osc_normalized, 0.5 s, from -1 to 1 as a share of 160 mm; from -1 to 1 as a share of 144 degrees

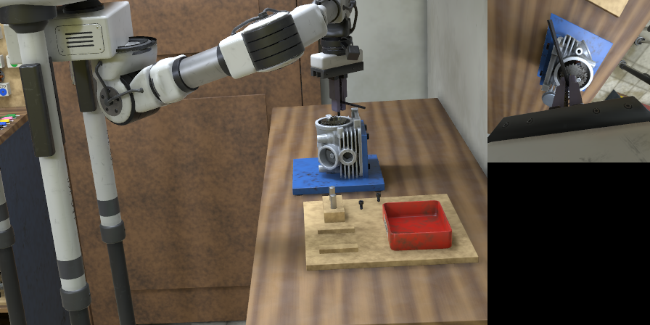R 661 189 174, -1 0 -100, -81 -58 1, 4. Base. Camera 628 -1573 657, -10 94 -32, 99 8 -8

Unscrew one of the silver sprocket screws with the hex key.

[0.000, -0.002, -0.040, 0.000, 0.000, -0.091, 1.00, 0.000, 0.000, 0.000]
